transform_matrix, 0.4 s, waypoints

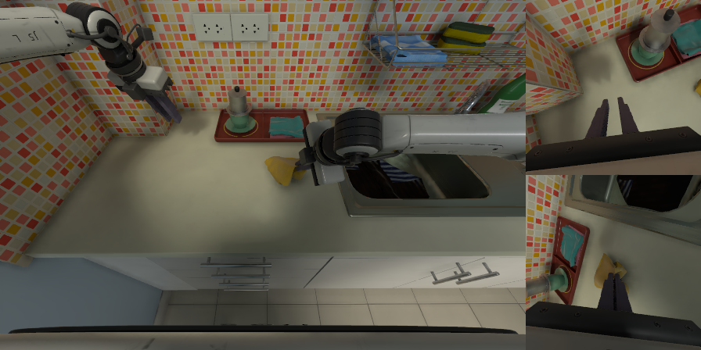R 510 -108 72, 52 13 -84, -82 -19 -54, 2. L 654 278 135, 33 -9 -94, -25 -97 1, 22. Base. Head 0 50. Camera 147 0 469, 64 0 -77, 0 -100 0
right matrix: 0.232 -0.819 0.525 0.510 -0.973 -0.195 0.125 -0.108 0.000 -0.540 -0.842 0.072; gripper: 0.002
left matrix: 0.912 -0.246 0.329 0.654 -0.228 -0.969 -0.093 0.278 0.342 0.009 -0.940 0.135; gripper: 0.022
base: 0.000 0.000 0.000
head: 0.001 0.879

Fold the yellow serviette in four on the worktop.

right matrix: 0.232 -0.750 0.619 0.480 -0.973 -0.180 0.146 -0.116 0.002 -0.636 -0.772 0.048; gripper: 0.003
left matrix: 0.912 -0.246 0.329 0.654 -0.228 -0.969 -0.092 0.278 0.342 0.009 -0.940 0.135
